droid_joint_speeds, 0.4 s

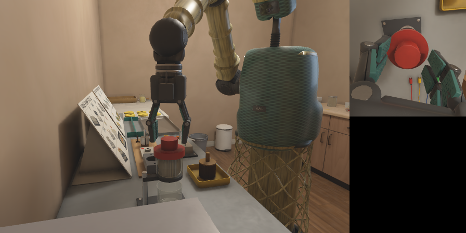R joints 139 -9 14 81 -3 -58 165, 837 0 206, 0 0 -100, -54 84 0, 66. Torso joints 603. Base. Camera 1239 356 365, -75 -63 -21, -64 77 0

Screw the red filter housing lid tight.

[0.18, 0.10, 0.13, 0.07, -0.12, -0.13, -0.26, 0.10, 0.001, 0.000, 0.000, 0.000]
